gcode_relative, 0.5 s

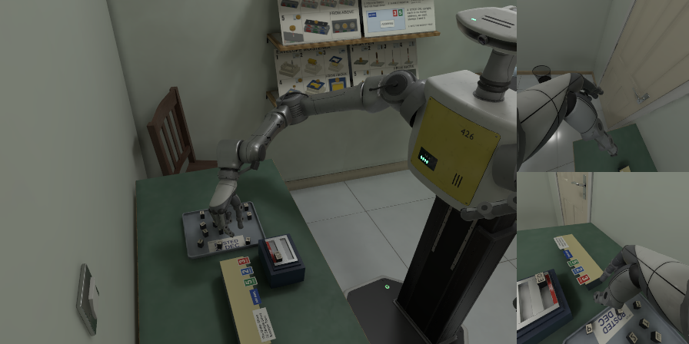R 644 -206 128, -20 36 -91, 87 50 0, 13, tips 15 30 134, 16 72 135, 7 47 80, -11 44 71. L 501 378 583, 68 -32 -66, -19 -94 27, 104, tips 9 10 133, 25 -112 135, 6 -113 135, -11 -113 131. Base. Camera 888 542 939, -31 -73 -61, -92 39 0

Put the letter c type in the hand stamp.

T1 G91 G1 X44.3 Y-52.7 Z-47.0 A-9.4 B-6.0 C21.8 S13.3
